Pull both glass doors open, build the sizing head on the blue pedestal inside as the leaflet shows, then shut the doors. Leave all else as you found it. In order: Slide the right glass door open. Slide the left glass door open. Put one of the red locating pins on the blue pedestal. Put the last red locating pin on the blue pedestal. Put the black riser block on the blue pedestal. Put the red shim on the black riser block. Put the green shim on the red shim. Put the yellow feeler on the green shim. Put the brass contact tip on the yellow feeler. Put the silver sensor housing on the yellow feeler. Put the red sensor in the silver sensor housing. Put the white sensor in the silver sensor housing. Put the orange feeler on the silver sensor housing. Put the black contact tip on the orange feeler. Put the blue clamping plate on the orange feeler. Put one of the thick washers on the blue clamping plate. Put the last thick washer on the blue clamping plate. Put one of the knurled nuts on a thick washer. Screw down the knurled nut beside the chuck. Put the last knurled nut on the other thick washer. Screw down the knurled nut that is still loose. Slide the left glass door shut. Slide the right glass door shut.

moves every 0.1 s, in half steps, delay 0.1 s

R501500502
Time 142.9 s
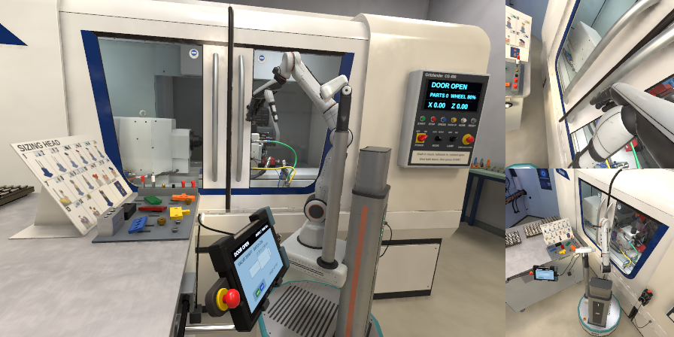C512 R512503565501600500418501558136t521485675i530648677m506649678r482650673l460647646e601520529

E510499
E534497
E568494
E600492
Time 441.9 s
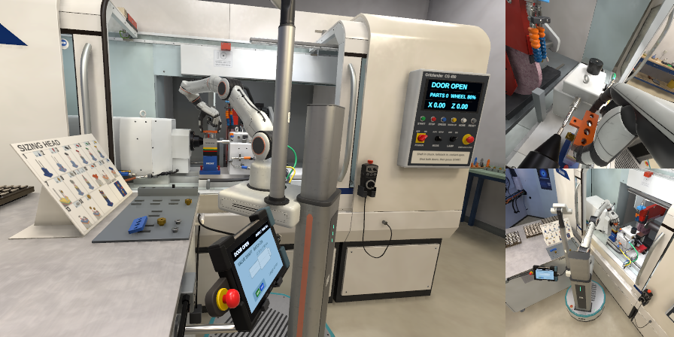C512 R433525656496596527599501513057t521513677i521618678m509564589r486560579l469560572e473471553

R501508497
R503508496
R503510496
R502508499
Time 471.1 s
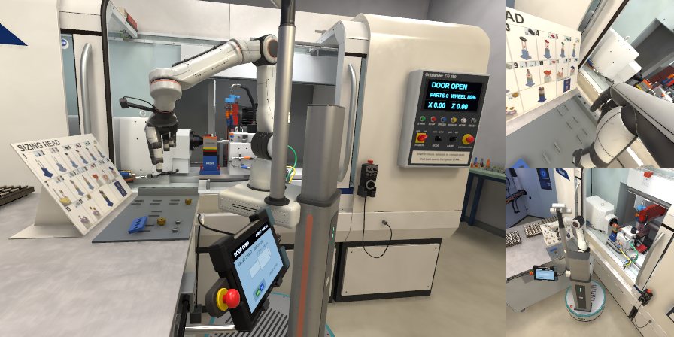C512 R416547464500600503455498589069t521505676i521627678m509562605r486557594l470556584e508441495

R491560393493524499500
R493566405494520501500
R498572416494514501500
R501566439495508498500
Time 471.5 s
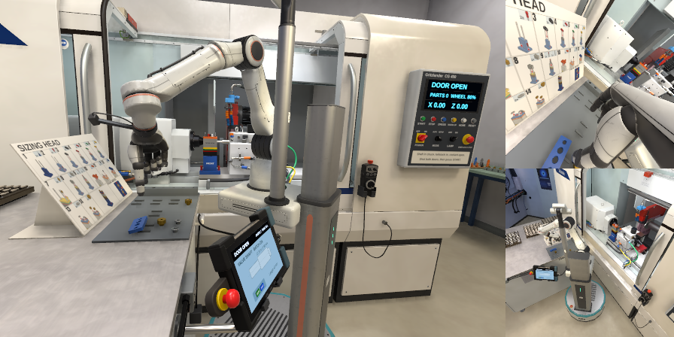C512 R414561440499600501472498596069t521505676i521627678m509562605r486557594l470556584e492449476

R504558458495504498500
R502546472
R503534483
R501518493
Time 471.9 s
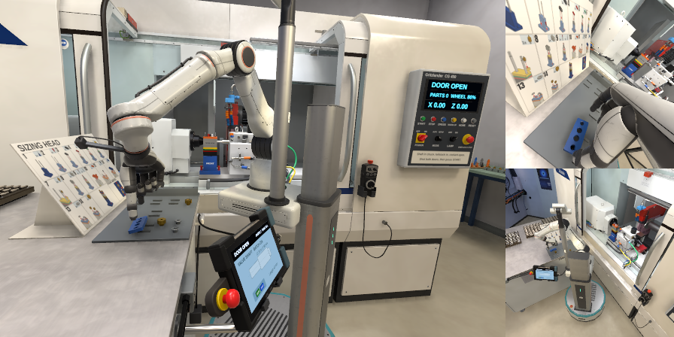C512 R415572430499600501475499597069t521505676i521627678m509562605r486557594l470556584e486456466

hold
hold
hold
R501500502
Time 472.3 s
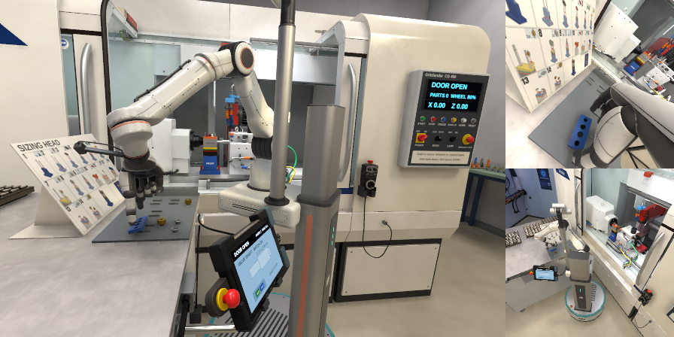C512 R415576428499600499475500597069t521505676i521627678m509562605r486557594l470556584e485457465

hold
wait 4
R501500506
hold
hold
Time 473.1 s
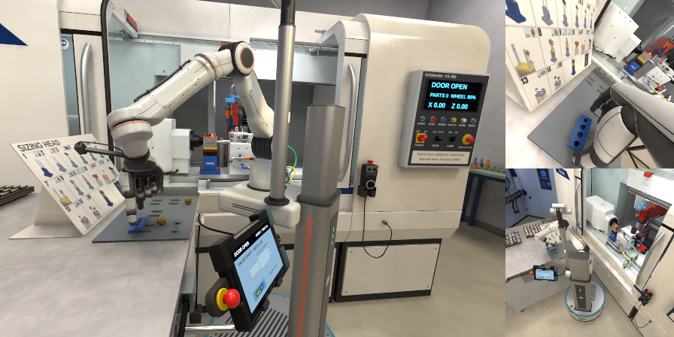C512 R415576428500600499475501597069t521505676i521627678m509562605r486557594l470556584e485457465

hold
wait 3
R499508503
R499520503
R501532502
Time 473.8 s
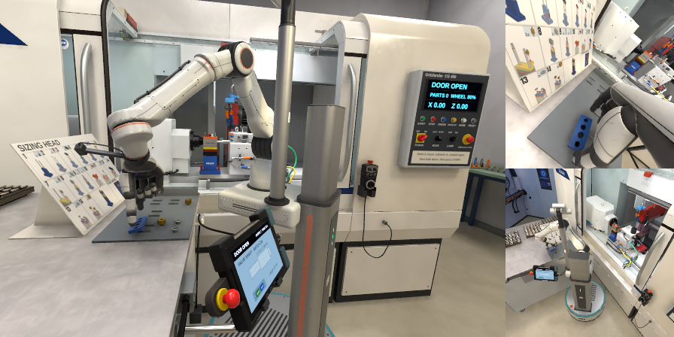C512 R414577428499600499475501597069t521505676i521627678m509562605r486557594l470556584e485457465

R504536503
R505528502
R505514502
hold
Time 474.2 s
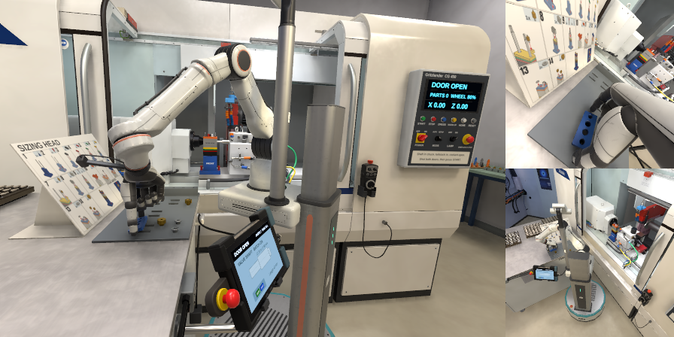C512 R415584428500600499475501597069t521505676i521627678m509562605r486557594l470556584e483459463

R502500504
hold
hold
Rt500505500i500497500
Rt500510500i500491500
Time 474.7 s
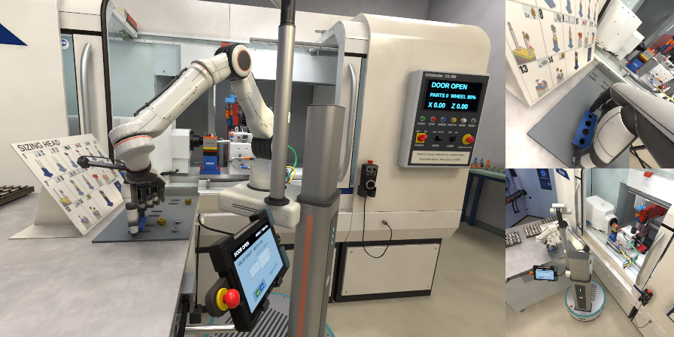C512 R415584428500600499475501597069t521505676i521627678m509562605r486557594l470556584e483459463

Rt500513500i500488500
Rt500512500i500488500
Rt501502500i501497500
Rt501508500i501491500m500500497r500500497l500500498
Rt501516499i502484499m500499495r500500496l501500496
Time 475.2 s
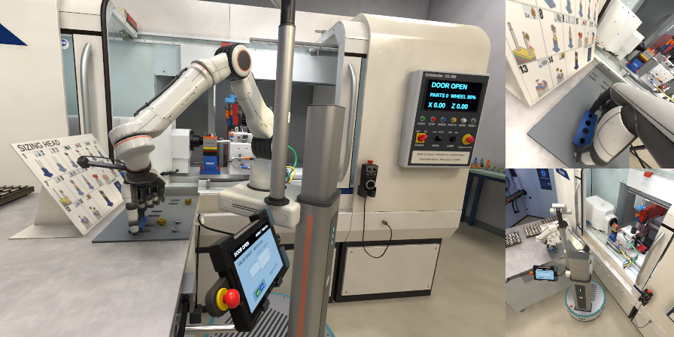C512 R415584428500600499475501597057t521513676i521620678m509562605r486557594l470556584e483459463

Rt501518499i502482499r500500496
Rt501520499i502481499m500500495r500500496l501501496
Ri501481499m500500495r500500496l501501496
Rm500500496r500500496
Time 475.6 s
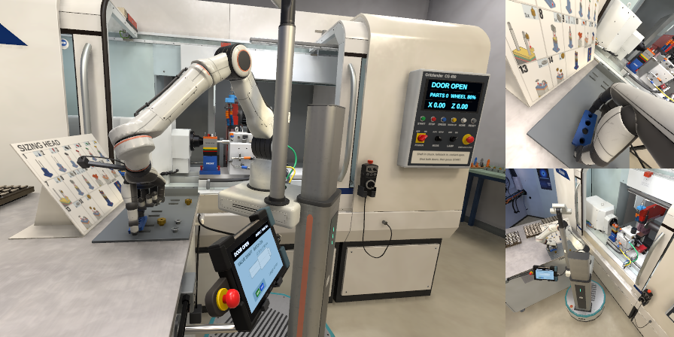C512 R415584428500600499475501597056t521513676i522619678m509561600r486557589l470556580e483459463

R500494500m500500496r499501496l500501497
R498488501m500500496r499501496l500501497
R496476500
R494468501m500501496r500501497l500501497
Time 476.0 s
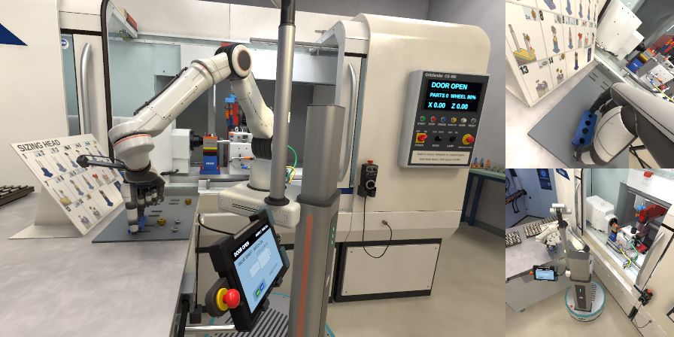C512 R415583428500600499475501597056t521513677i521619678m509562594r486558584l470558575e483459463

R493466499
R494470501m500502498r500502498l500501498
R494476501
R496482502m500501499r499502498
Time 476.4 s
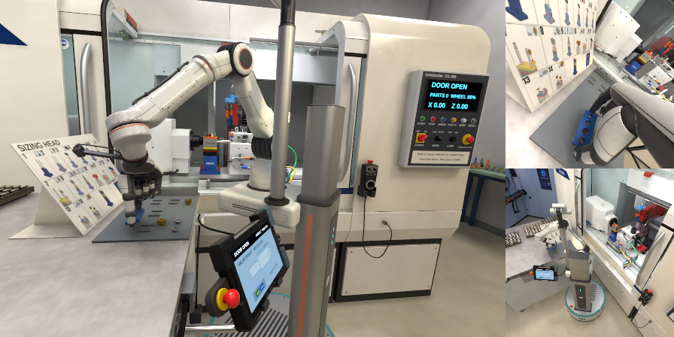C512 R413577428500600499475501597056t521513677i521619678m509563590r486559581l469559573e485457465

hold
R501496502
R501498502
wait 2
R502478504
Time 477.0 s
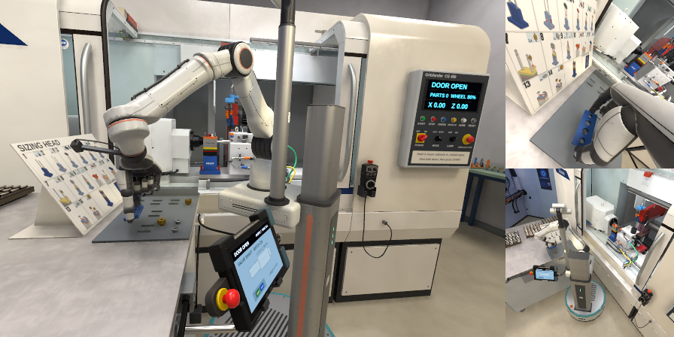C512 R413575428500600499475501597057t521513677i521619678m509564589r485560580l469559572e485457465

R503458510501502502500
R504442531499508503500
R509438558499514503500
R512444592499522503500
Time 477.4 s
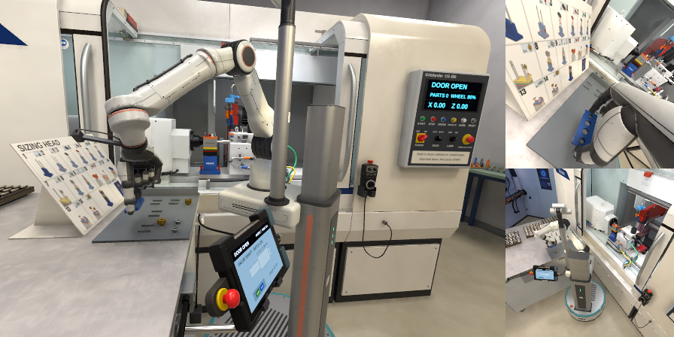C512 R413567431498600499478501598057t521513677i521619678m509564589r485560580l469559572e487454469

R516454617501530502500
R517464628501532502500
R518466632502532504500
R520468635504534504500
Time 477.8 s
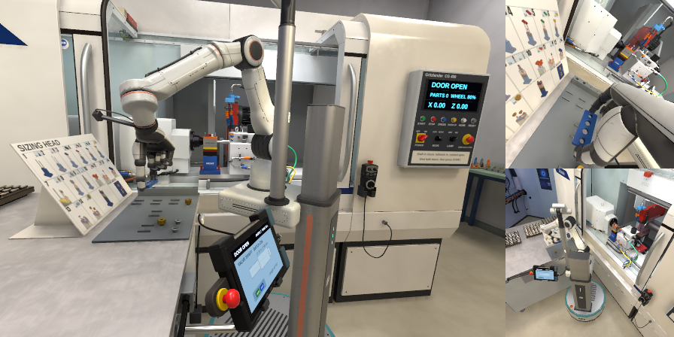C512 R416557453496600498497502600057t521513677i521619678m509564589r485560580l469559572e494446483

R520466635506534504500
R518466632505532502500
R518466634504534503500
R518468632505534502500
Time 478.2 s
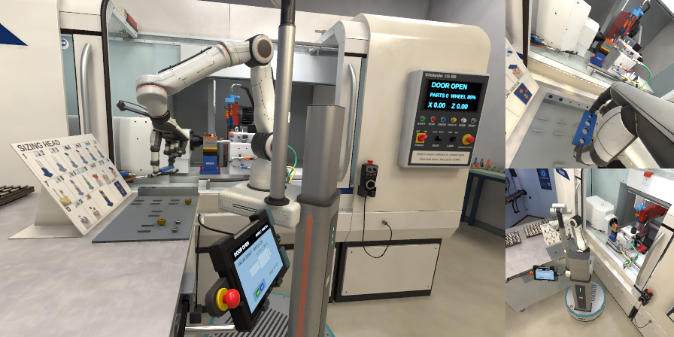C512 R419550482492600500521502598057t521513677i521619678m509564589r485560580l469559572e504442496

R519468633506534504500
R519468633506534504500
R518466634507534501500
R518468630507532501500
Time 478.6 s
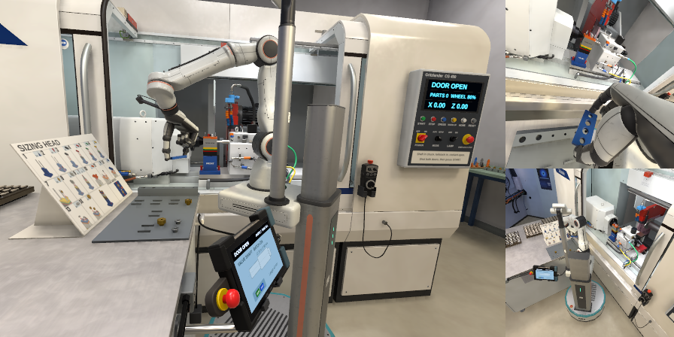C512 R422544507490599502541502591057t521513677i521619678m509564589r485560580l469559572e512441502

R517468632508532503500
R518466632508534503500
R518466634507534501500
R517468632507532501500
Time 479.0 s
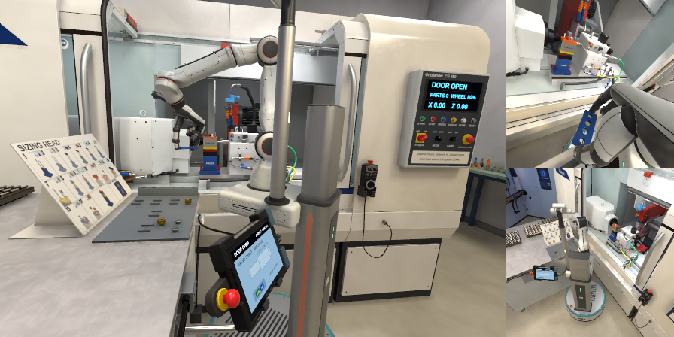C512 R426536539489599507564502576057t521513677i521619678m509564589r485560580l469559572e514440504

R517468632507534501500
R517466632508534503500
R516466631509532500500
R516466631509532500500
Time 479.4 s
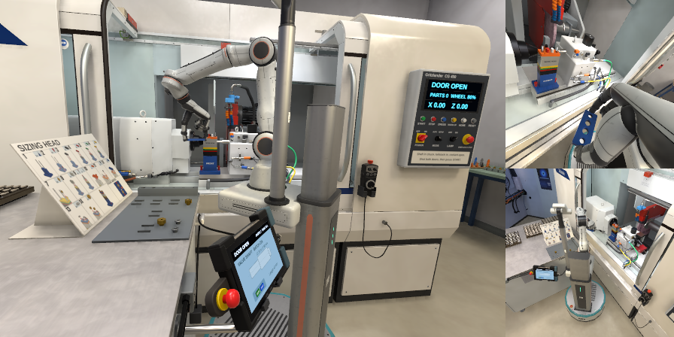C512 R430529567490599512581501558057t521513677i521619678m509564589r485560580l469559572e509441507

R517468632507532501500
R517468632507532501500
R516468631509532500500
R515472629509530500500
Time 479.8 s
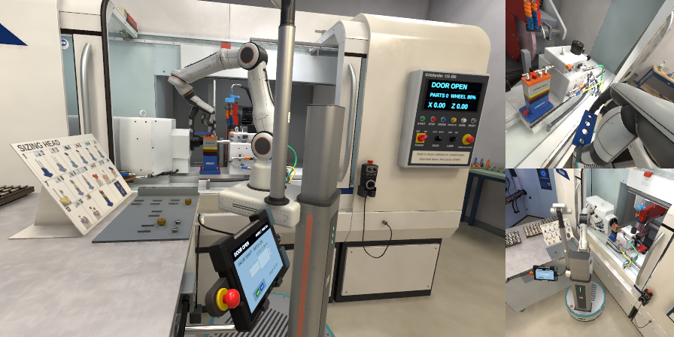C512 R433522596493598517593500537057t521513677i521619678m509564589r485560580l469559572e497444517

R513478625507528501500
R507488622506522499500
R502500611504514500500
R498510590504506500500
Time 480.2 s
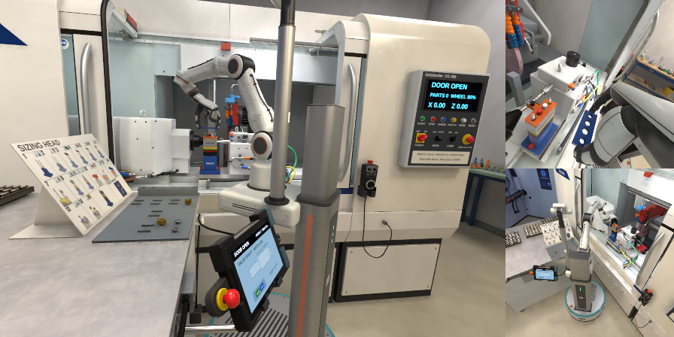C512 R436517623497598521599499517057t521513677i521619678m509564589r485560580l469559572e485452533

R497514571504502500500
R495512549
R495508534
R497504517
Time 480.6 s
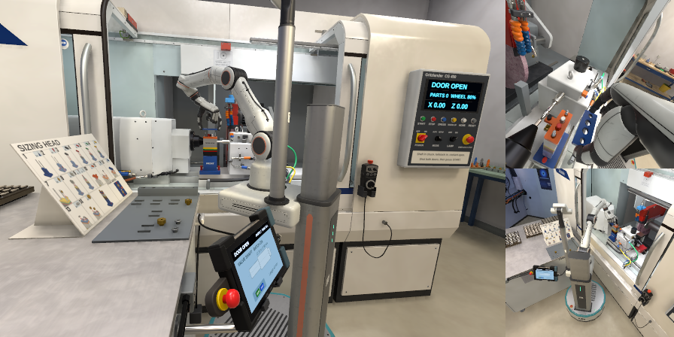C512 R435520640499598521599499513057t521513677i521619678m509564589r485560580l469559572e478461544

hold
hold
hold
hold
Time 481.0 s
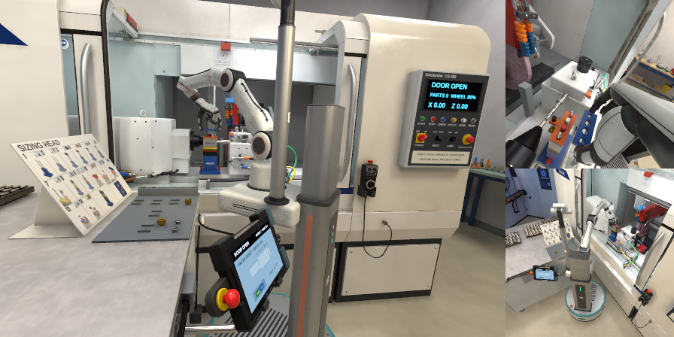C512 R434521642498597522599499514057t521513677i521619678m509564589r485560580l469559572e477462545

R501498497501500502500
hold
R503498505
R501498520502500499500
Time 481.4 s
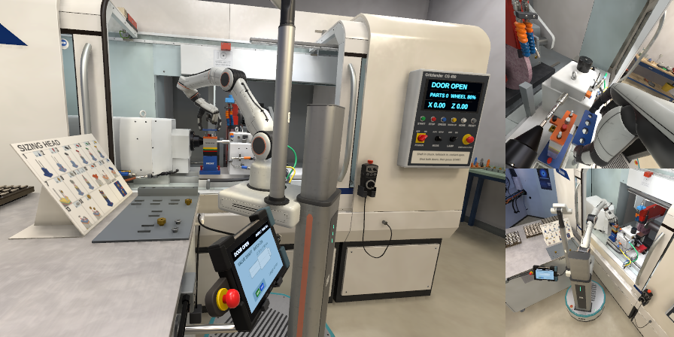C512 R434521642497597523599499514057t521513677i521619678m509564589r485560580l469559572e478462545

R497500535
R495502543503500501500
R495504545
R497504539504500503500
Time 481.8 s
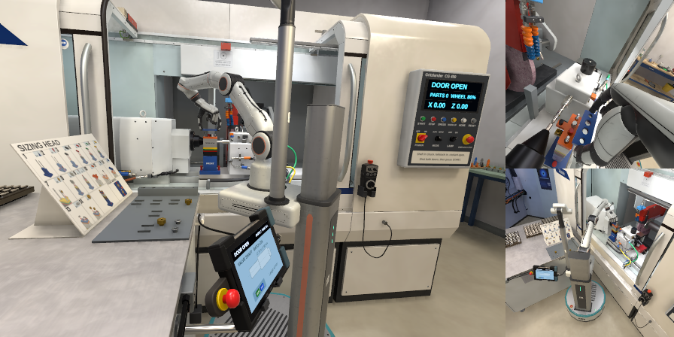C512 R433521649498597524599499514057t521513677i521619678m509564589r485560580l469559572e475467550

R498506528
R499506512503500501500
R500504500
hold
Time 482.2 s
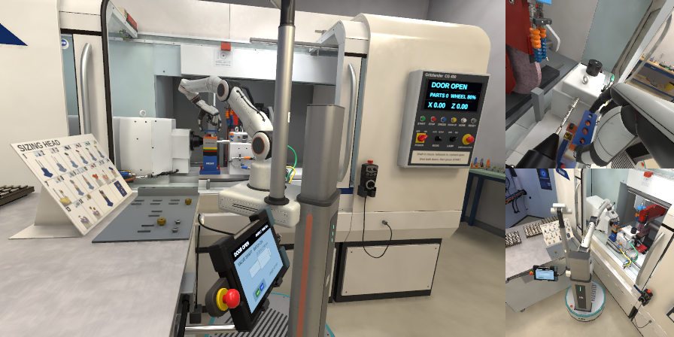C512 R433523655497597524599500513057t521513677i521619678m509564589r485560580l469559572e472472554

R501498497
hold
hold
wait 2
R504496494
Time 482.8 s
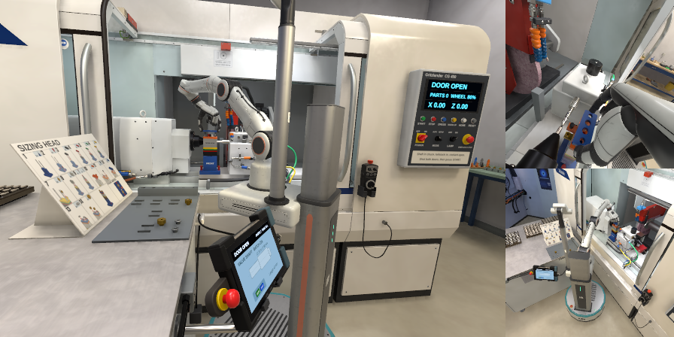C512 R432524655497597525599500513057t521513677i521619678m509564589r485560580l469559572e472472554

hold
hold
hold
R502500499
R502504499
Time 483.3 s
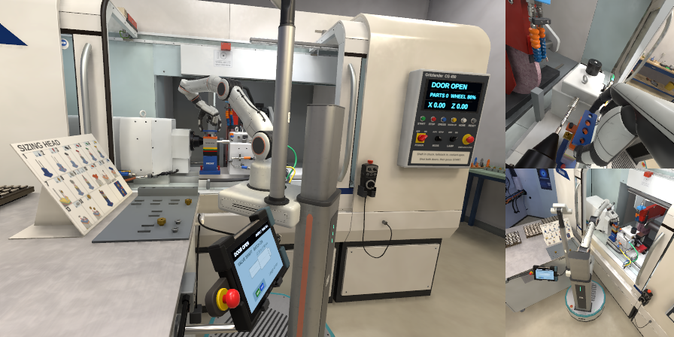C512 R433523655497597525599500513057t521513677i521619678m509564589r485560580l469559572e473471553

R504506498
R503508496
R501508497
R501508497
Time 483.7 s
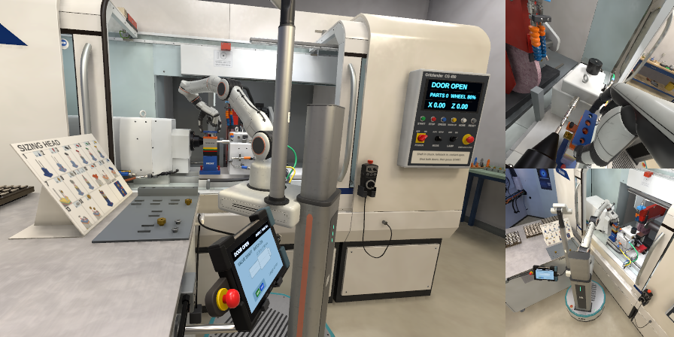C512 R433525655497597525599499513057t521513677i521619678m509564589r485560580l469559572e473471553

R501510497
R502508499
R502508499
R504508498
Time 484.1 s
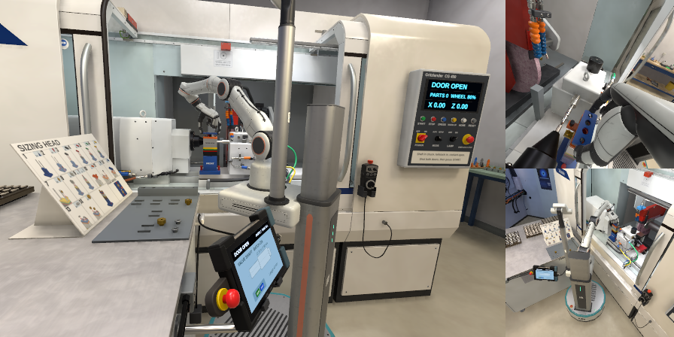C512 R433527655497597525599499513057t521513677i521619678m509564589r485560580l469559572e473471553

R503508496
R501508497
R501508497
R501506497
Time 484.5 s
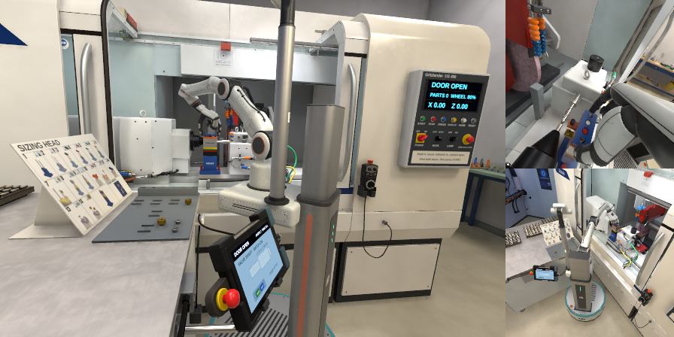C512 R433530655497597525599499513057t521513677i521619678m509564589r485560580l469559572e473471553

R501506497
hold
hold
hold
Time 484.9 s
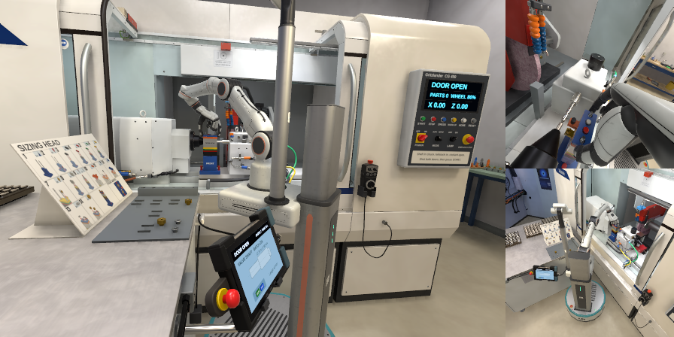C512 R433531655497597525599499513056t521514677i522619678m509564589r485560580l469559572e473471553

Rt501510500i501489500
Rt500501500i500499500
Rt500499500i500501500
Rt500499500i500501500
Rt500498500i500501500
Rt500497500i500502500
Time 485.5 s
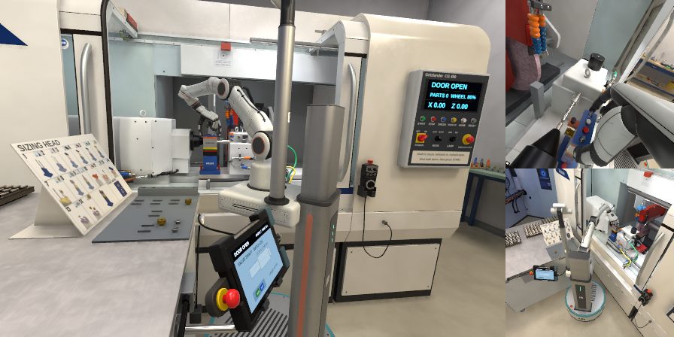C512 R433531655497597525599500513060t522512677i522622678m509564589r485560580l469559572e473471553

Rt500492500i500507500m500499505r500498503l500499502
Rt500494500m500498510r500497509l501497507
Ri500504500m500497511r500500507l501498505
Rm500500509r500499504l501498508
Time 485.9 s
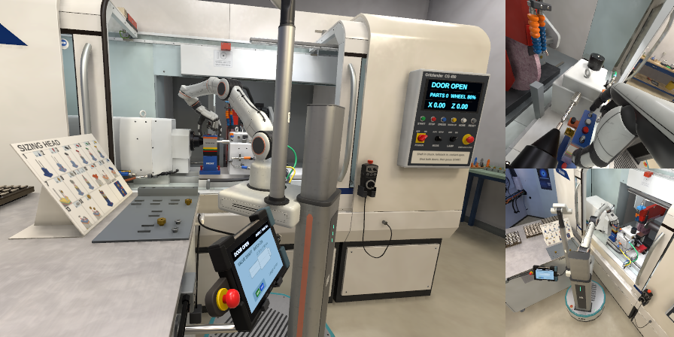C512 R433531655497597525599500513069t522505677i522628678m509562597r486558586l469557577e473471553

R503498492m500500506r500500503
R504494480m500501504l501499505
R507488461r500500503
R510480435r500500503l500500502
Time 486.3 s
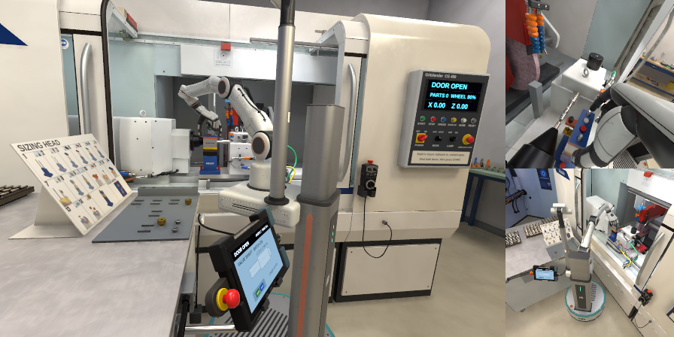C512 R433531653497597525599500513069t522505677i522628678m509562604r486558589l470555583e474469552

R513478418r500500503
R512478416
R512482425r500499502
R509484437l501500500
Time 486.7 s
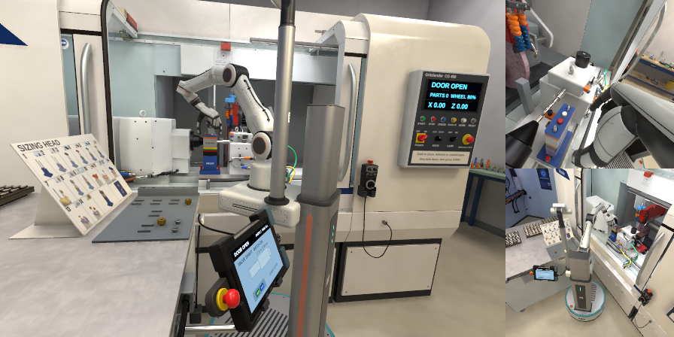C512 R435526636496596526599500514069t522505677i522628678m509562605r486558593l469555585e480458541

R509488455
R505494478
hold
hold
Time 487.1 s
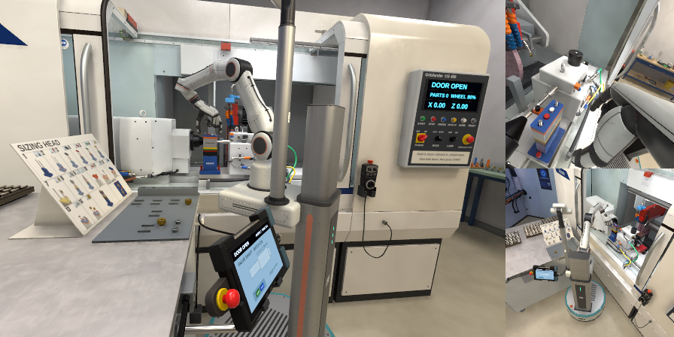C512 R436525628497597526599500513069t522505677i522628678m509562605r486557594l470555585e484453534

hold
R502514499505500502500
R503534501513500503500
R502552504519500502500
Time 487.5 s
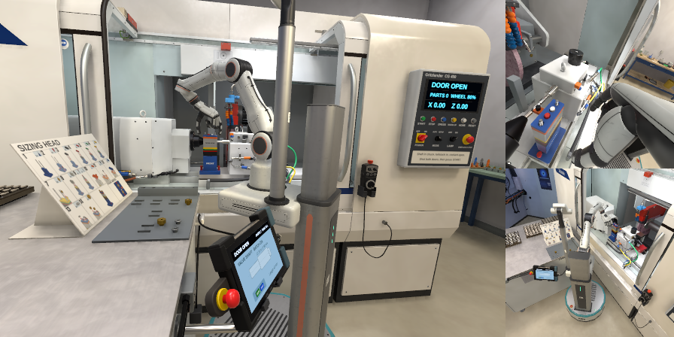C512 R436527629496596528599500513069t522505677i522628678m509562605r486557594l470555585e484453534

R501562506523500502500
R501572506529500504500
R501578506530500505500
R503580505530500505500
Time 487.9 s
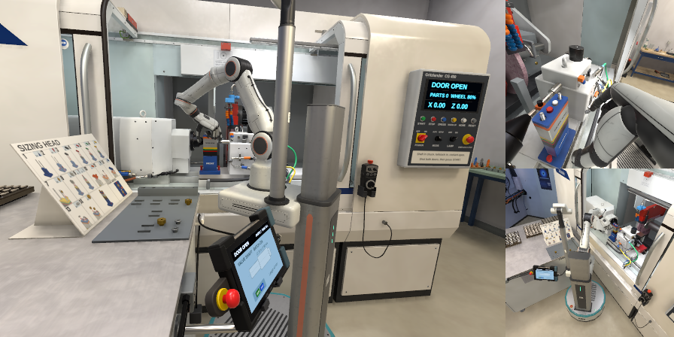C512 R436541631495589545599499513069t522505677i522628678m509562605r486557594l470555585e484453532

R502578508529498504500
R502580508529498504500
R501578511527500505500
R499572521522500505500
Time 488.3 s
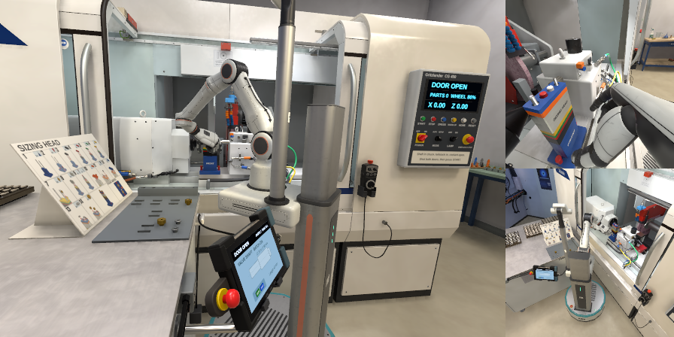C512 R436558634492577563599499513069t522505677i522628678m509562605r486557594l470555585e479455534

R498564532515500504500
R497552544507500501500
R495540549
R495526549
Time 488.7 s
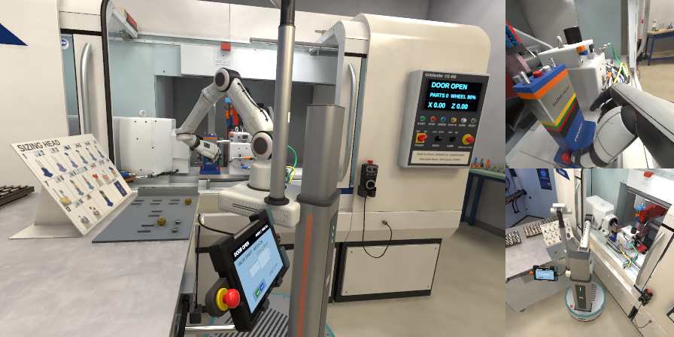C512 R434571643491570570599499513069t522505677i522628678m509562605r486557594l470555585e472463540

R497518544
R497510535
R499504525
R501500511
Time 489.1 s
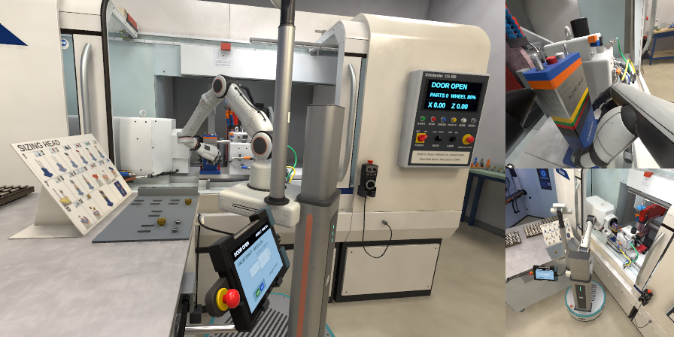C512 R434575651491571570599499513069t522505677i522628678m509562605r486557594l470555585e469469546

hold
R502498499
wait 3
Rt500505500i500495500
Rt500511500i500489500
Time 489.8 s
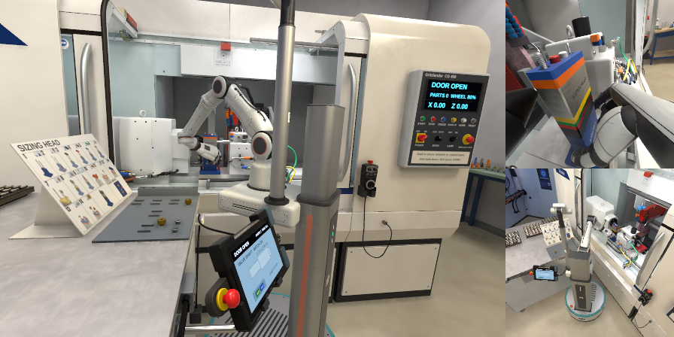C512 R433576653491571570599499513069t522505677i522628678m509562605r486557594l470555585e469470547

Rt500512500i500489500
Rt500511500i500489500
Rt500504500i500495500r500500499
Rt501516499i501483499m500500497r500501496l500501497
Rt501529497i502471497m500499495r500500496l501500496
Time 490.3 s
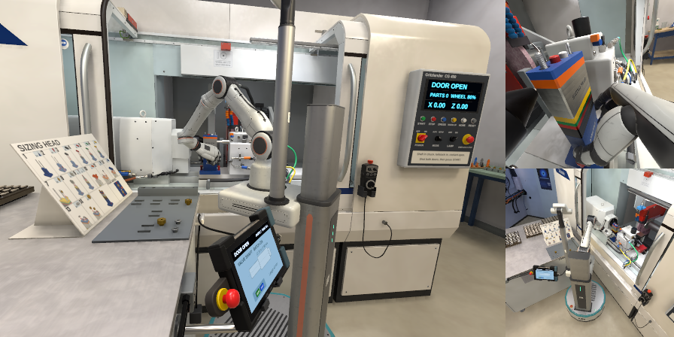C512 R433576653491571570599499513057t522512677i522619678m509562605r486557594l470555585e469470547

Rt502533496i503467496r500500496l501501496
Rt502535496i503465495m500500495r500500496l501501496
Rt502535495m500500496r500500496
Rm500500496r500501496l501501497
